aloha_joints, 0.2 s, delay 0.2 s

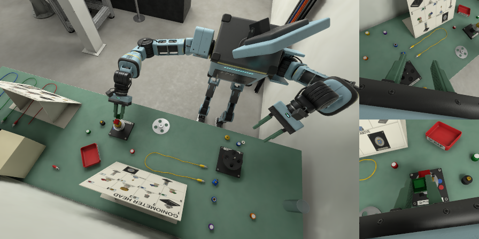R joints 78 80 -36 89 -101 56 4, 598 -577 146, 73 1 -69, 2 -100 0, 25. L joints 150 32 -83 81 -75 71 10, 605 88 405, 49 -50 -71, -71 -70 -1, 48. Torso joints 369. Base. Camera 915 -157 986, -42 -10 -90, -28 96 3
[2.609, 0.559, -1.450, 1.419, -1.302, 1.243, 0.174, 0.44, 1.360, 1.391, -0.629, 1.549, -1.758, 0.972, 0.075, 0.23, 0.369, 0.000, 0.000, 0.000]

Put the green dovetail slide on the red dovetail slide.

[2.609, 0.559, -1.449, 1.419, -1.301, 1.243, 0.174, 0.44, 1.343, 1.403, -0.633, 1.546, -1.771, 0.952, 0.102, 0.13, 0.369, 0.000, 0.000, 0.000]
